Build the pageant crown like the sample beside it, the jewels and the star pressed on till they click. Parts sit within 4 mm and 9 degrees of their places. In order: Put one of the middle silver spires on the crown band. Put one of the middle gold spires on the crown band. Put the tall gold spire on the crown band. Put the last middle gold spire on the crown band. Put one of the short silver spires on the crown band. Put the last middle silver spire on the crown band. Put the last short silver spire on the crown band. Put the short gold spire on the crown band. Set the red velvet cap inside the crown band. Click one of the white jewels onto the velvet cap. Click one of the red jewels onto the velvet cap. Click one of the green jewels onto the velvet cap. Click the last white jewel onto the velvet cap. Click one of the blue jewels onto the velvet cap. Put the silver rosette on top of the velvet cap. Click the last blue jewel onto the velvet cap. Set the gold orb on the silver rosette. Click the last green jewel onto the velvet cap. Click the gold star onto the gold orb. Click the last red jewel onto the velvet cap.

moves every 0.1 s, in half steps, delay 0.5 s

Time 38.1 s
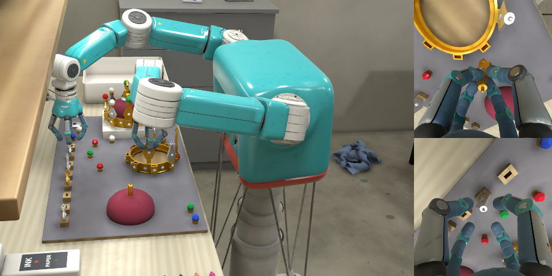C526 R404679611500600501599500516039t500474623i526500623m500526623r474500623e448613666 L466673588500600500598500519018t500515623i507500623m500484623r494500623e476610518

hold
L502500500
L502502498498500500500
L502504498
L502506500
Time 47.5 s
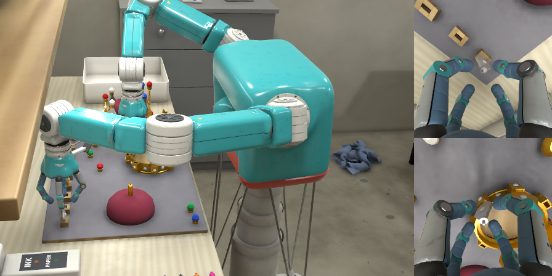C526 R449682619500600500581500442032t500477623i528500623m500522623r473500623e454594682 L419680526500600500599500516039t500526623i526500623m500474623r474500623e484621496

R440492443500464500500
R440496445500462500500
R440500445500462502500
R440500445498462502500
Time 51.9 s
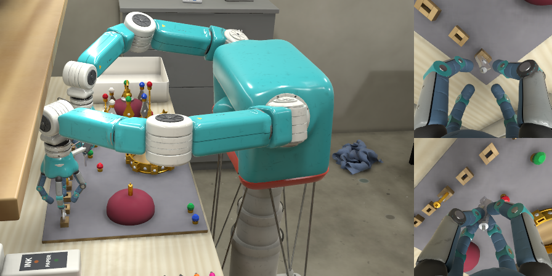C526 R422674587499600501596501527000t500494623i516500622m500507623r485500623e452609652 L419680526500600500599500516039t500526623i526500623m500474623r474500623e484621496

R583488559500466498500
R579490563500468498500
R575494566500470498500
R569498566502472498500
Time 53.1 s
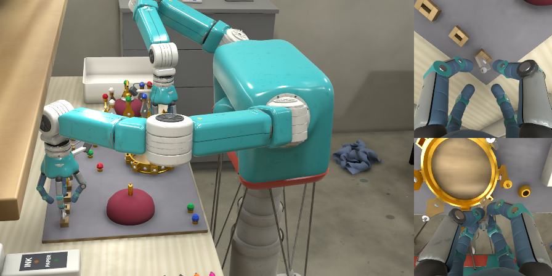C526 R472671621499600500559500581000t500494623i516500622m500507623r485500623e455594687 L419681526500600500599500516039t500526623i526500623m500474623r474500623e484621496

R500498500
R500502500
R500506500
R502506500i486500493m499482488
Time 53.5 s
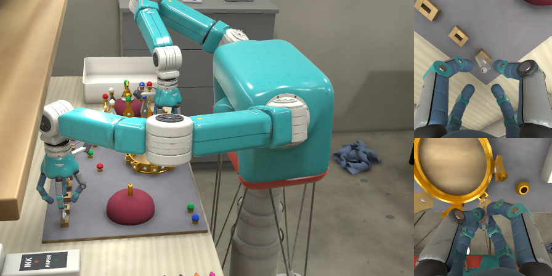C526 R475674623500600500557500582000t500494623i516500622m500507623r485500623e455595688 L419680526500600500599500516039t500526623i526500623m500474623r474500623e484621496

R502506500
R502508500
R502508500
R502506500
R502506500
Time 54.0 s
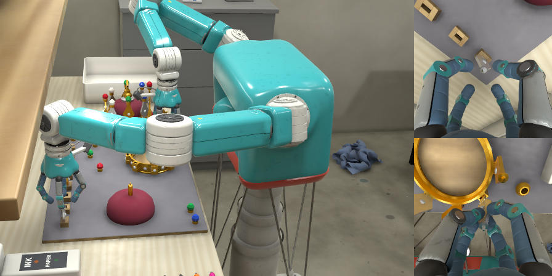C526 R474675623500600500557500582000t500494623i516500622m500507623r485500623e454596687 L419680526500600500599500516039t500526623i526500623m500474623r474500623e484621496

R502506500
R502508500
R502508500
R502506500
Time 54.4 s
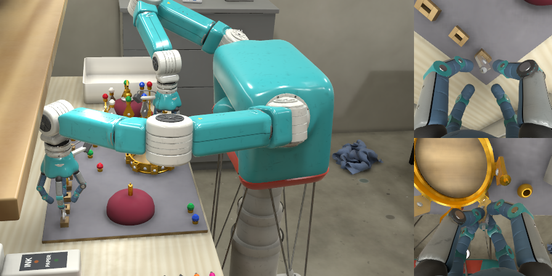C526 R474677623500600500557500582000t500494623i516500622m500507623r485500623e454597687 L419680526500600500599500516039t500526623i526500623m500474623r474500623e484621496

R502498500
hold
Ri487500494m499482488
Rm499482488
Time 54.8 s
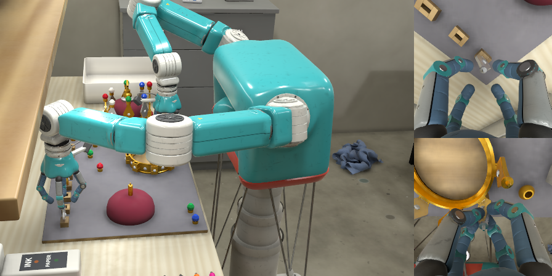C526 R474680623500600500558500582000t500494623i516500622m500507623r485500623e453598686 L419680526500600500599500516039t500526623i526500623m500474623r474500623e484621496

Rm499482488
Rm499482488
Rm499483488r514500492 Lr501500500
R500496502t500505497i494500498m499491495r507500497 L502508500t500496500i496500500m500504500r505500500
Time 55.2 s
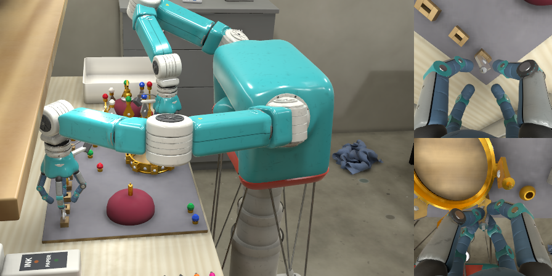C526 R474680623500600500557500582000t500494623i516500622m500507623r485500623e453599686 L419680526500600500599500516039t500526623i526500623m500474623r474500623e484621496

Rt500499500i500500501m500501500r500500501 L504526500500498500500
R502496500t500498500i502500500m500502500r498500500 L504534500t500496500i496500500m500504500r505500500
Rt500497500i503500500m500503500r497500500 L502530500t500496500i496500500m500504500r505500500
Rt500497499i504500499m500503499r497500499 L502518500t500496500i496500500m500504500r505500500
Rt500489500i509500500m500511500r492500500 L502508500t500496500i496500500m500504500r505500500
Rt500484500i513500500m500516500r488500500 Lt500496500i495500500m500504500r505500500
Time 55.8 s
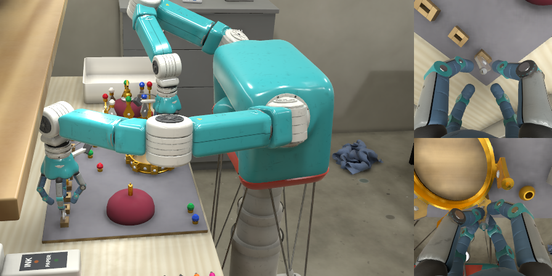C526 R474680623500600500557500582002t500493623i517500623m500508624r484500623e453599686 L419683526500600500599500516033t500523623i524500623m500476623r477500623e484623496

Ri509500500r491500500 Lt500496500i501500500m500504500r501500500
R500484500t500492500i503500500r497500500 Lt500496501i501500500m500504501
R500464500i498500500r501500500 Lt500496500m500504500r500500499
R488448497 Lt500496500m500505500
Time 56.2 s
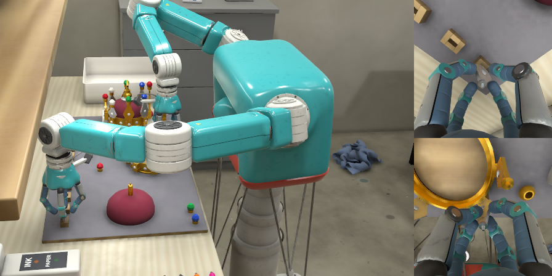C526 R474680623500600500557500582008t500490623i520500623m500511623r481500623e453598686 L419688526500600500599500517026t500519623i520500623m500480623r482500623e484625496

R469440491500496500500 Lt500495500m500506500
R439452489500490500500 Lt500496500m500505500
R411472489500486502500 Lt500495500m500506500
R396494494500482502500 Lt500495500m500506500
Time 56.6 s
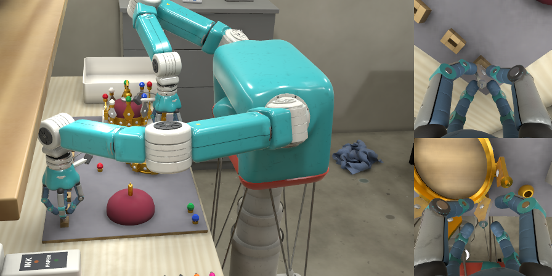C526 R474678623500600500557500582037t500475623i529500623m500525623r472500623e453598686 L419688526500600500599500517017t500514623i520500623m500484624r483500624e484625496

R394510501498480500500e491526507 Lt500495500m500506500
R397520512498480500500 Lt500498498i495500498m500505497r504500498
R400526520500480502500 Lt500494495i489500495m500512492r511500495
R403530528500478502500 L502486500t500489492i484500492m500518487r516500492
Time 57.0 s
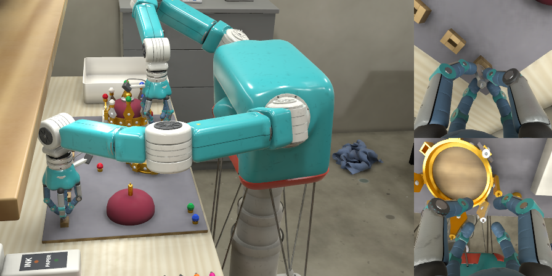C526 R464667622500600500553500585039t500474623i527500623m500526623r474500623e456594690 L419688526500600500599500517006t500509623i520500623m500490624r483500623e484625496

R409532539500478502500 L502466500i485500493
R412532549500478502500 L511458517500498500500
R415532555500478502500 L523466540500492500500m500516489
R421532562498480502500 L535474563500484500500
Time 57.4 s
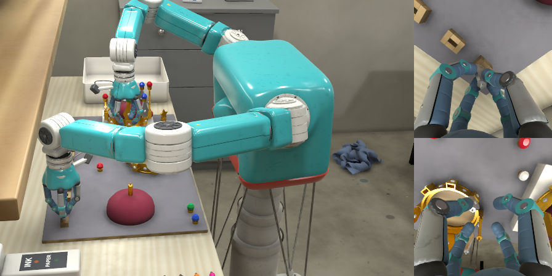C526 R441670623501600500541500591039t500474623i527500623m500526623r474500623e454600692 L419688526500600500599500517002t500507624i519500623m500492624r484500622e484625496

R428530568498480502500 L547480582500476500500
R438524569500482502500 L553484593500468500500
R451520564500486502500e503514516 L553486593500464500500
R466516549 L553488593500464500500
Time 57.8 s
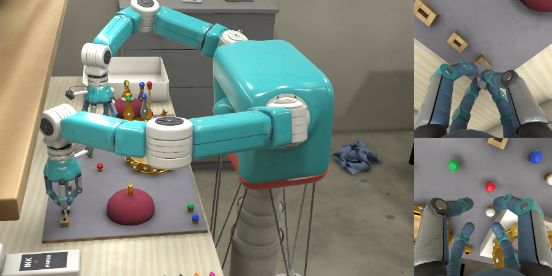C526 R418678634500600501523499597039t500474623i527500623m500526623r474500623e452610696 L421682530500600500598500519000t500506623i518500622m500493623r484500622e484622496

R481512533 L551488592500464500500
R490508519 L552490595500462500500
L551490592500462500500
L551492592500462500500
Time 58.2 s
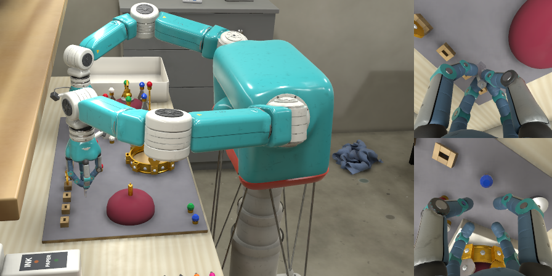C526 R405684648500600500512500599039t500474623i527500623m500526623r474500623e452615700 L430679547500600500593500537000t500506623i518500622m500493623r484500622e483619498

R502496498500498500500e502500500 L553492593502464500500e481484561
L549496586502470500500
L540500572500476500500
L530504555500484500500
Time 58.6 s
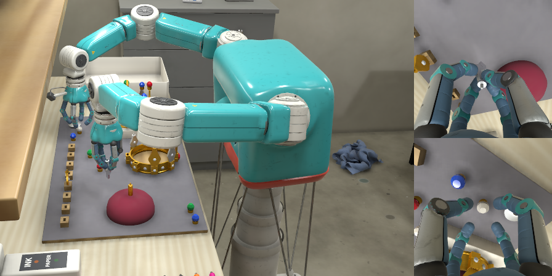C526 R401687654500600500510500600039t500474623i527500623m500526623r474500623e453617702 L441677568500600499579501561000t500506623i518500622m500493623r484500622e479616506

L519508536
L510508519
L505502506
hold
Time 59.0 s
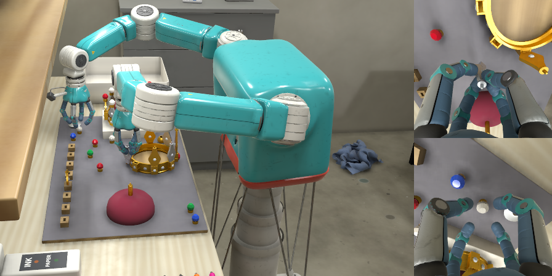C526 R401687654500600500509500600039t500474623i527500623m500526623r474500623e453617702 L453677589500600500560500580000t500506623i518500622m500493623r484500622e475613521

hold
hold
L502498498
L502500496
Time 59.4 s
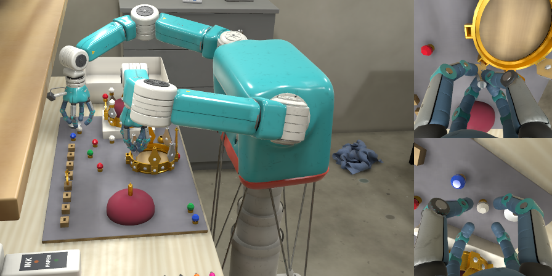C526 R401687654500600500509500600039t500474623i527500623m500526623r474500623e453617702 L455679594500600500558500582000t500506623i518500622m500493623r484500622e474614526

L502504496
L502506498
L502506500
L502508500i485501493r514501493
L502508500
L502508500
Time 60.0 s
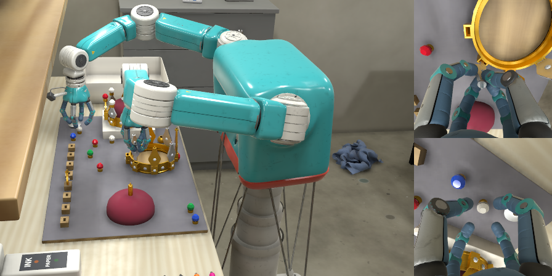C526 R401687654500600500509500600039t500474623i527500623m500526623r474500623e453617702 L455679594500600500558500581000t500506623i518500622m500493623r484500622e474614525

L502508500
L502508500i485501493r514501493
L502508500i485501493r514501493
L502506500i485501493r514501493
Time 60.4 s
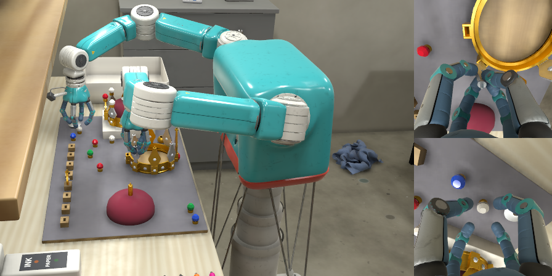C526 R401687654500600500509500600039t500474623i527500623m500526623r474500623e453617702 L455681594500600500558500581000t500506623i518500622m500493623r484500622e474616525

L502506500i485501493r514501493
L502510500i485501493r514501493
L502498500i486501493r514501493
Li484500493r515500493
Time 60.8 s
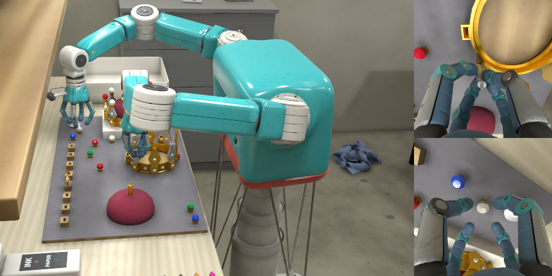C526 R401687654500600500509500600039t500474623i527500623m500526623r474500623e453617702 L455683593500600500558500581000t500506623i518500622m500493623r484500622e473617525

hold
hold
hold
hold
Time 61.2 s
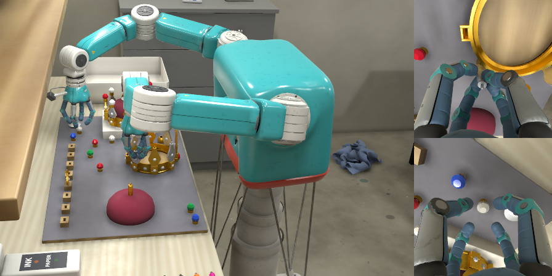C526 R401687654500600500509500600039t500474623i527500623m500526623r474500623e453617702 L455684594500600500558500581000t500506623i518500622m500493623r484500622e473617525

L502496500t500493496i489500495m500511493r510500495
Lt500498499i497500499m500503499r502500499
Lt500501500i501500500m500499500r499500500
Lt500502500i503500500m500498500r497500500
Lt500503499i504500500m500497499r496500500
Lt500507500i506500500m500493499r494500500
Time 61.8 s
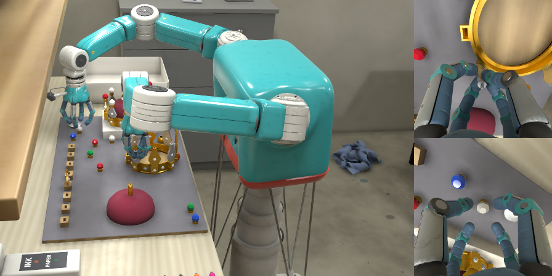C526 R401687654500600500509500600039t500474623i527500623m500526623r474500623e453617702 L456684594500600500558500581000t500506623i518500622m500493623r484500622e473617525

Lt500517501i513500501m500483500r487500501
L500494500t500515501i510500501r490500501
L500476500t500510500i505500500r495500500
L498458498i498500500m500495500r501500500
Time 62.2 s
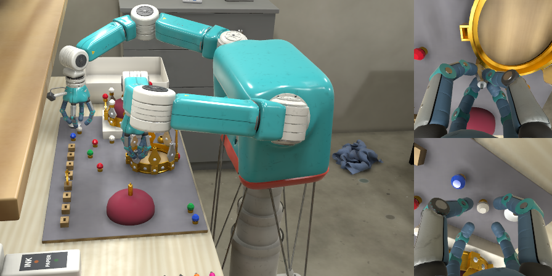C526 R401687654500600500509500600039t500474623i527500623m500526623r474500623e453617702 L456684594500600500558500581004t500508623i519500623m500491624r483500622e473617525

L481450488500510502500i495500500
L458454476500520500500i496500500
L443468465500528500500
L435482461500534500500
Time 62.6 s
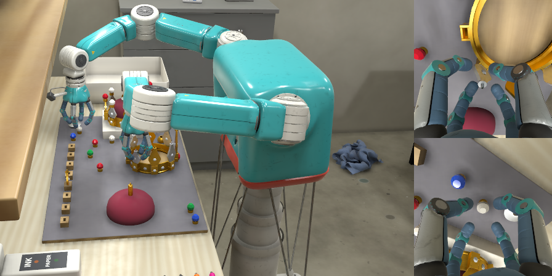C526 R401687654500600500509500600039t500474623i527500623m500526623r474500623e453617702 L455683593500600500558500581034t500524624i530500623m500477623r472500623e474616525

L433492460500538500500
L433496462500538500500
L435500463500538500500
L437502463500540500500
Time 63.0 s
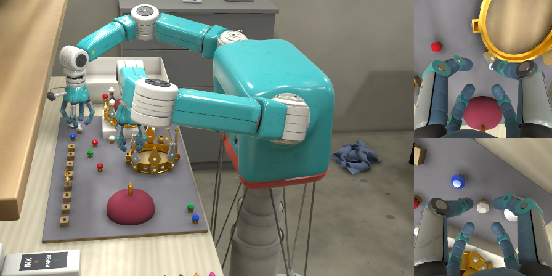C526 R401687654500600500509500600039t500474623i527500623m500526623r474500623e453617702 L451674591500600500564500577038t500526623i527500623m500474623r473500623e474613523

L435504463500540502500
L433508462500538502500
L439516465500534500500
L444522467500530500500
